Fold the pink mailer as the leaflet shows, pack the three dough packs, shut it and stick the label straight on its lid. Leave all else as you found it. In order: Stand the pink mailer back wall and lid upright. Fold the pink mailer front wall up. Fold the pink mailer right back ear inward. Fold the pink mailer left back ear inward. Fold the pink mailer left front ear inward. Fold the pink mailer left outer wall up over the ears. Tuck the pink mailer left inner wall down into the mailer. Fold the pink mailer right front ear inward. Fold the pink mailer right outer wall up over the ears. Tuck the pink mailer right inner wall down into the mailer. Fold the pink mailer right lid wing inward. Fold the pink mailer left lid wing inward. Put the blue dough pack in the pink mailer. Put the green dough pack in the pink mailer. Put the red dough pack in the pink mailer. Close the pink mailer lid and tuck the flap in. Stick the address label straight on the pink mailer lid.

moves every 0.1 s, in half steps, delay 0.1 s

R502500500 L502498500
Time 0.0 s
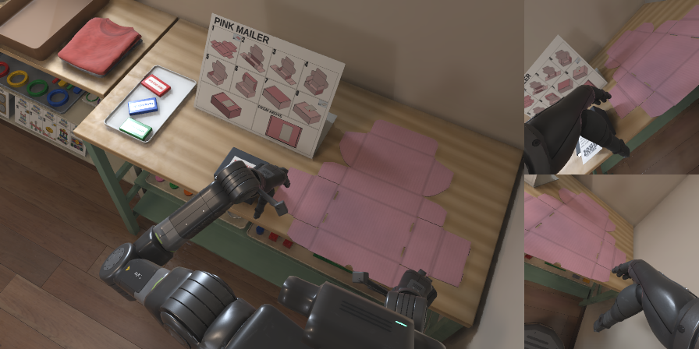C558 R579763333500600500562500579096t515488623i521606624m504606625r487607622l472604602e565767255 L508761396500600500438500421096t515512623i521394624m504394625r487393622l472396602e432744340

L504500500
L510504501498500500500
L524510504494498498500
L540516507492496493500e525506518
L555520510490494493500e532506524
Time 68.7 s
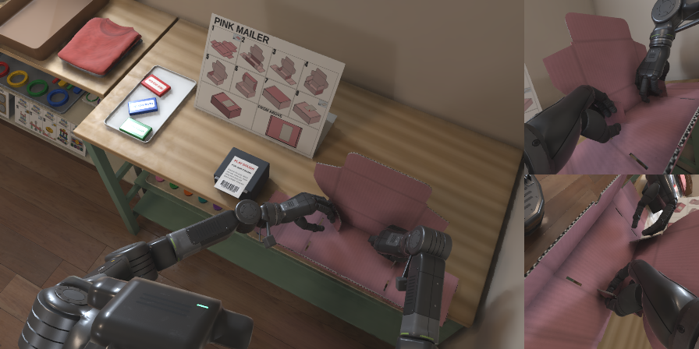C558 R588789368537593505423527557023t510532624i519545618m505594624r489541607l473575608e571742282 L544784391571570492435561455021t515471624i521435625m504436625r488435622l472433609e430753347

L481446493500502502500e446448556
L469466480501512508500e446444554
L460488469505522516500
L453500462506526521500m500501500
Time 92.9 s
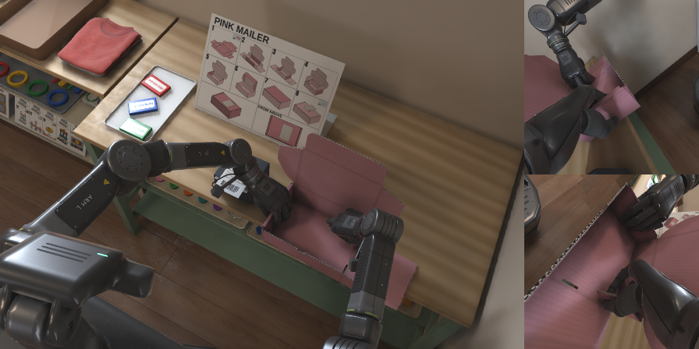C558 R561790381531595508421521558027t513527625i520539614m502599625r491534599l474574610e545743293 L510790397512599492418515556003t517458622i524440626m505439624r488439621l474439609e430707382

Rm504500501l499500499 L498502504
Rm505499501
Rm507498501
Rm507497502
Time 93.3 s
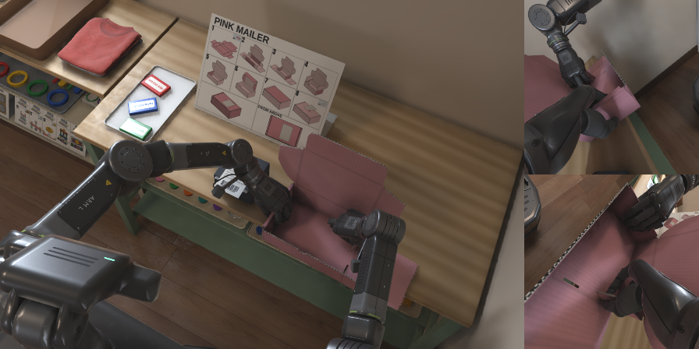C558 R562790380532594508421521557028t513526625i520538613m502601624r491535599l473574609e546743292 L510790397512599492418515556003t517458622i524440626m505440624r488440621l474439609e430707382

Rm507496503
Rm507494504
hold
R502500500500500500500 L500500500
Lt499482492i496518492m500506497l501501500
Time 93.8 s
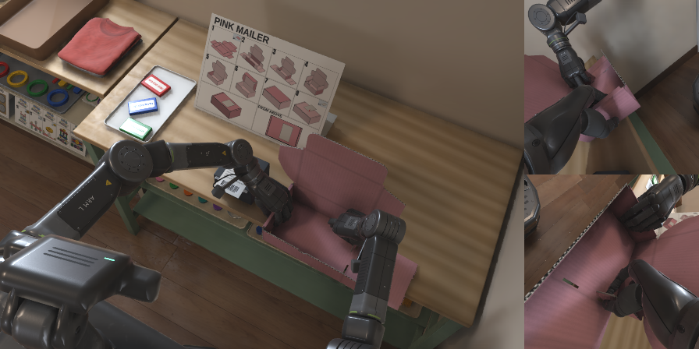C558 R562790380531595509421520558028t513526625i520539614m502600626r491535599l473574609e546743292 L510790397512599492418515556003t517458622i524440625m505440624r488440621l474439609e430707382

R502506500 L500496500t499493498i498507498m500502499r500501500
R500510496m498504497 L500492500t500501500i501500500m500499500r500499500l500499500
Rm496506496 L500470500504496506500i501499500m500499500r500498500l499498500
Rm495506496l499501501 L502446498507490513500t500501500i501498500m500498500r500498500l499497500e485448517
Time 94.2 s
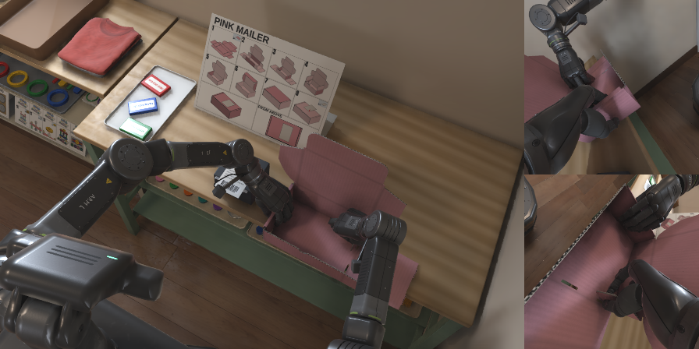C558 R562790381531595510421519558027t513526625i520539614m504598625r491535599l473574609e545743292 L510789396511599492418514555007t517460623i524438626m505438624r488439621l474439609e430706383

Rm496507497r501496496 L504430496511488515500t500501500i501498500m500498500r500497500l500497500e483434519
Rm499507500l499500500 L502430494511488515500t500505500i501495500m500495500r500495500l500495500e489436513
Rm504503502r501496497l500499499 L492438503507492511500t499511500i499495500m500494501r500495500l500494500e485450511
L477450516t499512501i497497500m499496501l499495500e475464510
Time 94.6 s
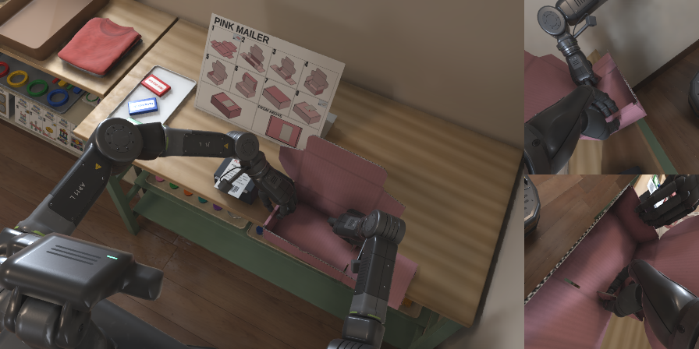C558 R562790380532594509421521557030t512526625i520539613m500604623r491534598l473574609e545743292 L511776396501600500413501549015t516464623i524434626m505435624r488434621l474434609e427694386

Rm505495503 L477478516500498502500t499508501m499500501e479486506
Rm506492503 L489502507t499503501r499500501
Rm507492503 L498520498m500501500
Rm507491503 L500518498
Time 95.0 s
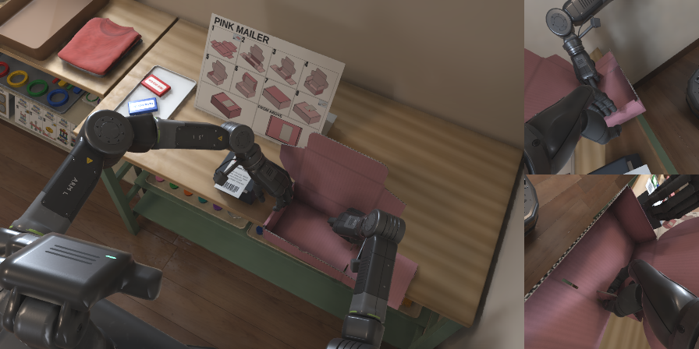C558 R562790381531594510421520558029t513526625i520539614m503601625r491534599l473573609e545743292 L507773399500600500412500548026t515474624i522433626m504433625r488432622l473430609e423690387

Rm506491502 L500516498
Rt498518495r501496495 L498518500i499500500
R502510494 L496524500i499499500m500499501
L496528502m500498501
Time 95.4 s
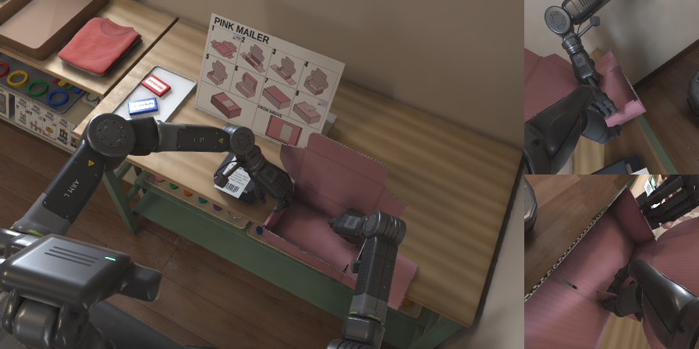C558 R562790381531595511421519558027t513526625i520539614m507598626r491534599l473573609e545743292 L508774399501600499412501548024t515474625i521434625m504435624r487433622l473430609e424692387

L494528502i499497501m500497502
L494528502m499496502
Lm499495503
Li499495502m500494503
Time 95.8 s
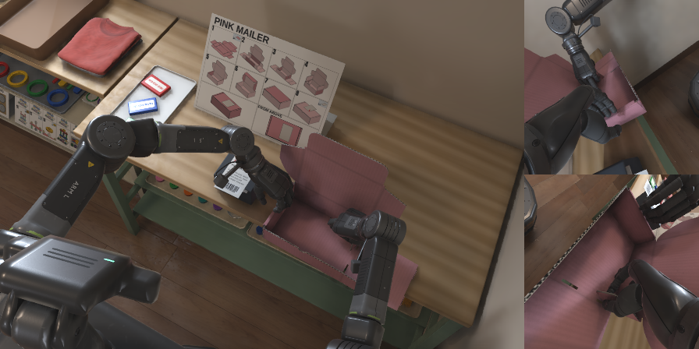C558 R562790381530595511421519558027t513526625i520539614m507597627r491534599l473573609e545743292 L508774398502600499412502548023t515474625i521435624m504436624r487433622l473430609e424693387

L494526504t500502500i499492502m500491503r500498500l500498500
L494518504t500507500i499485502m500484503r500492500l500493500
L494502504t500513500i499477501m500481503r501489500l500488500
L496470496t500516500i499471499m500475502r501488500l500484500
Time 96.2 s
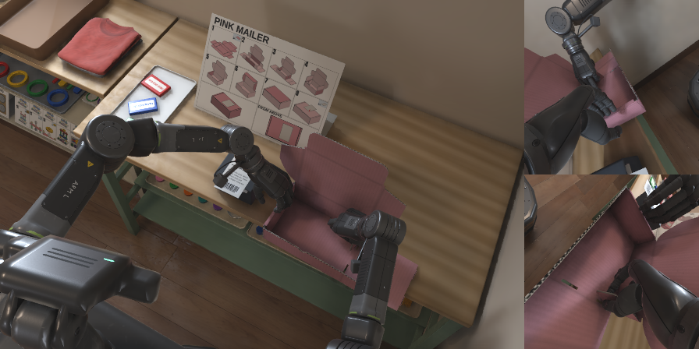C558 R562790381530595511421519558026t513526625i520539614m507596627r491534599l473573609e545743292 L507774399501600499412502548033t515478625i521430625m504431624r487428622l473425609e424693387

L507436484t500518500i500475498m500468500r500485500l500484498
L529440482506500498500t500516500i501488499r500483500l500486497
L551472482510500495500i501498501m500494499r500486499
L564498481513500493500i501503501m500503500
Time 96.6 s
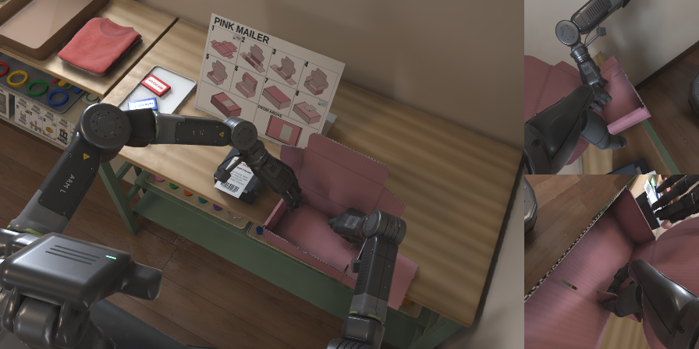C558 R562790381530595511421519558026t513526625i520539614m508596626r491534599l473573609e545743292 L511765397501600502412500548084t515499625i521401624m504399625r488408622l472405607e423685387

L569500483515500491500m500505501
L570502481515500489500m500503500
L565504483513500491500
L543530491509500493500
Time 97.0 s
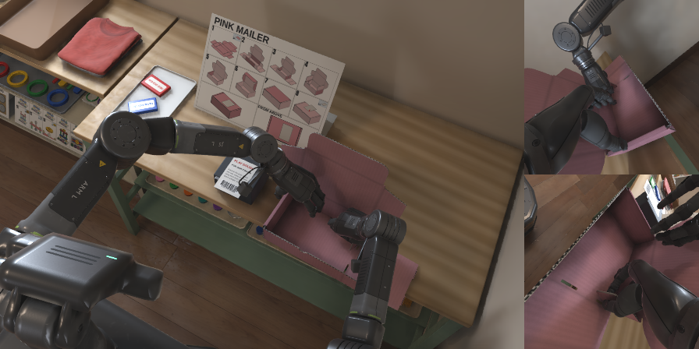C558 R562790381530595511421519558026t513526625i520539614m508596626r491534599l473573609e545743292 L525765394508599512412501548083t515502625i521404625m504404625r488403621l473405607e433686383

L520556501504500496500
L505578508
L503578508
L503578508
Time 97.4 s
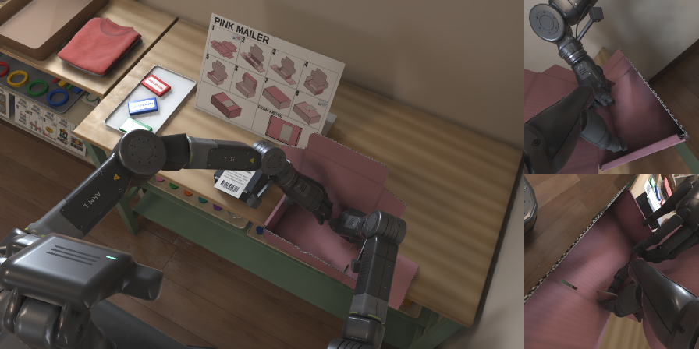C558 R562790381530595511421519558026t513526625i520539614m508595626r491534599l473573609e545743292 L530777394509599514412501548083t515502625i521404625m504404625r488403621l473405607e439695380

L504574506
L502558504e518566469
L502538504e514550473
L504526504m499498500e516536475
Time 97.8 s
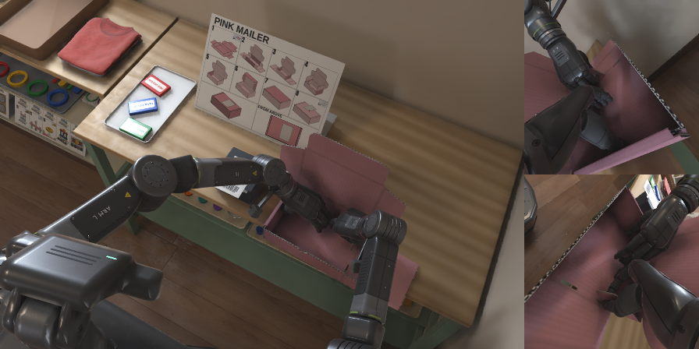C558 R562790381530595510421519558026t513526625i520539614m508596627r491534599l473573609e545743292 L531791396510599514412502548082t515502625i521404625m505406625r488403621l473405607e443709374

L502524502m499498500e518528475
L500526502m498497500e513526481
Rm495508497 Lm498497500e507520486
Rm493507497 L496526504t499497500
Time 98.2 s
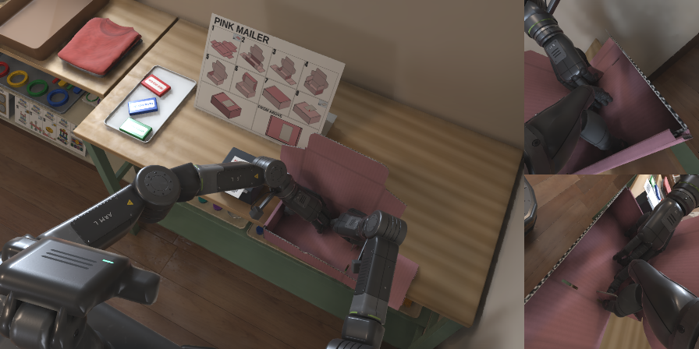C558 R562790381530595510421519558025t513526625i520539614m507594627r491534599l473573609e545743293 L532792396510598515412502548085t516505624i521404625m505405626r488403621l473405607e446713371

Rm493507497 Lt499496500
Rm494509497 Li499500500m498496499
R496498502t500511498i501497498m499505499r501497498 Lt498495500
R496482500t500502500i500499500m502498501r500499500
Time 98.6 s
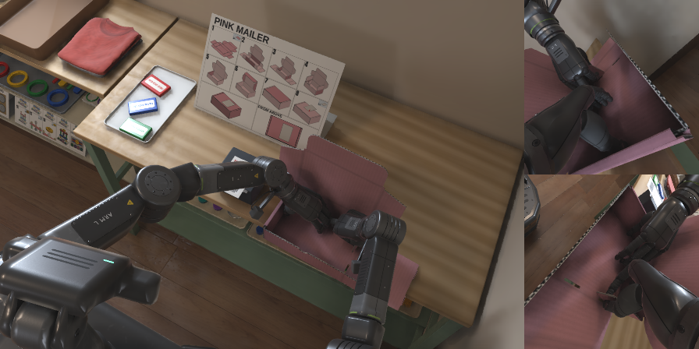C558 R563790380532594509421521558028t512526625i520538613m498600624r491534597l473573609e545743293 L532792396510598514412502548086t516505624i522404625m504405626r488403621l473404607e446713371

R494456498t500499500i500501500m504497501r500501500l500501500 Lt498494501m499497499
R492420495t500499500i500501500m504500501l500502500
R490398493t500498499i500502500m502504500r500502500l500503500 Lt498493501
R494394494t500498499i500503500m501504500r499503501l500503500 Li498500500m501502500
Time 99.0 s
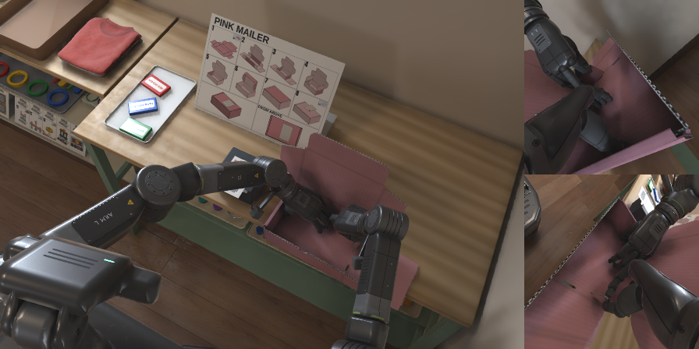C558 R561779379532594509421521558030t512524626i520540614m501598625r491535598l473575609e547742292 L532792396510599514412502548087t516505624i522404625m503401625r488403621l473404607e446713371

R499410486502500506500t501491499i498520508m501507500r497518513l500506500 Lt498492502i498500501
R510446469504504520500t502484499i498530510m502507500r497531519l500511500 Lt498491502m501502501
R522480453510506531500t503484499i500533509r498536518l501509501
R526496448511508537500i502528504r500526510l500508500 Lt498493501i499498500
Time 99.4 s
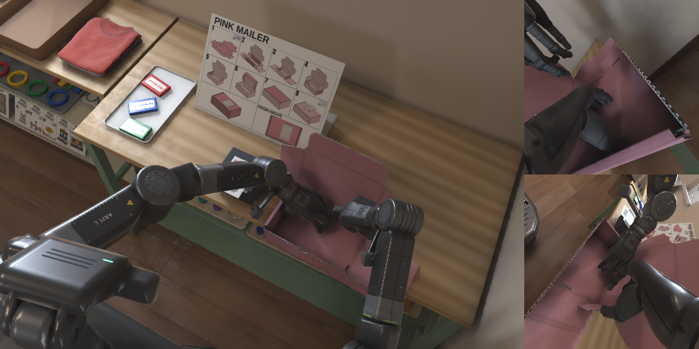C558 R561764373524597511421513559057t513512624i518564623m503606625r488559615l473585609e551739290 L532792396510599514412502548086t515504624i521404626m504403625r488403621l473404607e446713371

R524498448511508537500t501496500i502518501r500518503 Lt499492501i500501500m500502500
R522498447511508537500r500513502 Lt500487502i500504501m500504500
R524498448511508537500i501504500r500510501 Lt500480502i500508501m500505500
R524498448511508537500 Lt500481502
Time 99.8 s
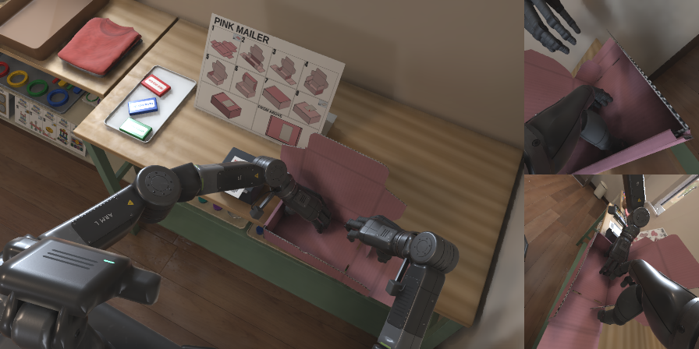C558 R565763362499598520424486564076t515505624i520587625m503606625r488585621l473590609e553743278 L532792396510599514412502548084t516504624i521404626m504406625r488403621l473404607e446713371

R524498448511508539500m501499500r500502500 Lt500482502i500507501
R522498447513506537500m501497500 Lt500484501
R519500455510506531500m500496500 Lt500486501i499506500m500499500
R510500477505504518500m500495500 Lt500487501i499505500
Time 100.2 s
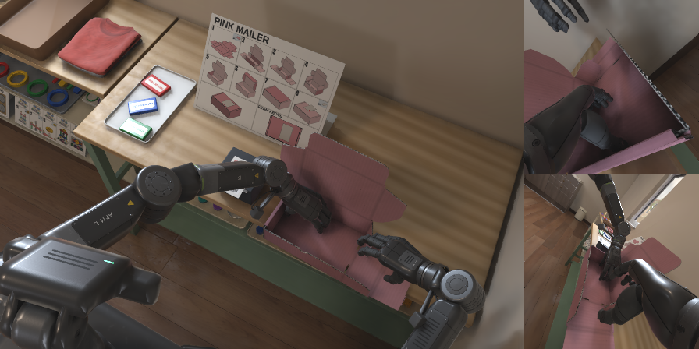C558 R569762351475592529434461565076t515505624i521588625m504605625r488588622l473590609e553746269 L532792396510599514412502548082t516503625i522404626m504409626r488403621l473404607e446713371

Rm500496500 Lt500488501m500498500
Rm500496500 Lt500491501i500504501
R500502506m500496500 Lt500493501i500503501m500498500
Rm500495500 Lt500494501i500502501
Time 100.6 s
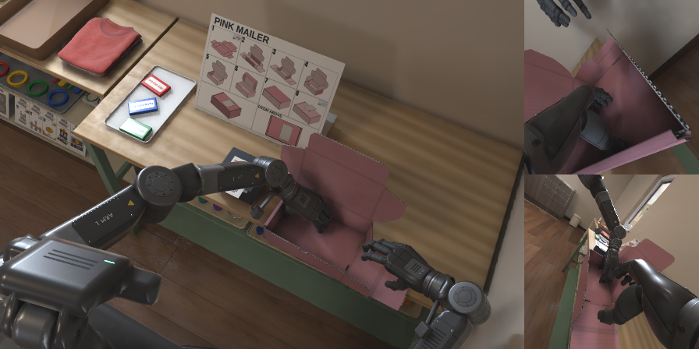C558 R569762349470590531437457565073t515505624i521588625m504599625r488588622l473590609e552747267 L532792396510599514412502548083t515504624i521404625m504407626r488403621l473404607e446713371

Rm500495500 Lt500495501i500502500m500498500
R502502504m500496500
R502502506m500496500 Lt500493501
Rm500496500
